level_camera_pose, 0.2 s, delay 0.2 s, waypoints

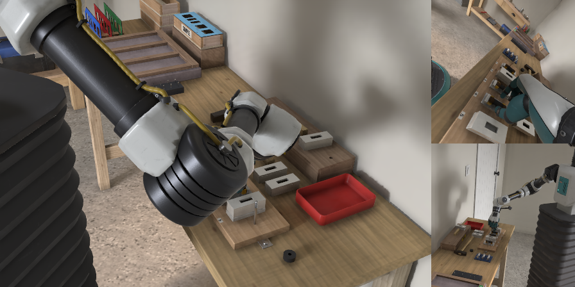R 49 643 824, -2 100 4, -45 -5 89, 11, tips 15 28 124, 15 65 125, 7 43 75, -10 40 66, -22 39 60. Base. Camera 1504, 1 55 83, 100 -1 0
R512661456498600504455495589011t500500500i500500500m500500500r500500500l500500500 B500500500

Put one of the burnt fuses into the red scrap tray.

R512664456498600504455495589012i500501500r500500499l500500499
